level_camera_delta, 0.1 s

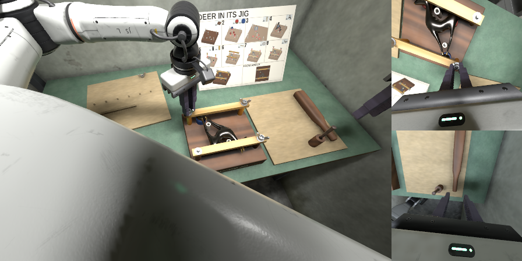R 524 377 289, 0 100 0, 98 0 18, 44. L -23 410 328, 0 100 0, -74 0 -67, 16. Base. Head 28 59. Camera 540, 0 86 51, 100 0 0

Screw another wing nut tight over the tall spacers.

R500500500 L500500500500519500485 B500500500
